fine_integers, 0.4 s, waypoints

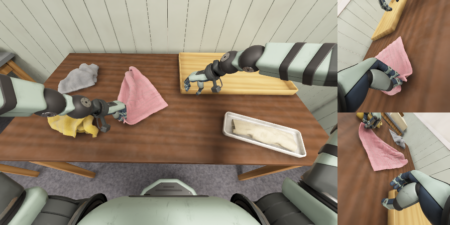R 533 -108 111, 1 3 -100, 53 85 3, 37, tips 12 14 105, 18 64 105, 3 64 105, -11 65 102. L 421 202 56, -1 0 -100, -84 54 1, 0, tips 14 -32 105, 18 -43 106, 2 -41 105, -11 -38 102. Base. Head 0 55. Camera 126 0 524, 57 0 -82, 0 -100 0
53315,-10828,11108,8616,30182,556,3696,1241,1442,10455,1790,6377,10537,295,6418,10507,-1074,6519,10246,42106,20241,5641,15012,-27506,-26,0,1389,-3180,10467,1790,-4337,10589,183,-4057,10475,-1074,-3806,10190,0,0,0,8,9614

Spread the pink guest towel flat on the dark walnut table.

53637,-5866,9809,4670,30985,846,3672,1257,1420,10470,1786,6384,10535,292,6419,10508,-1077,6500,10243,42117,20253,5636,15007,-27503,-24,0,1793,-6636,8492,1526,-2001,9347,458,-3116,9910,-1055,-3851,10254,-6,-9,2,2,9614
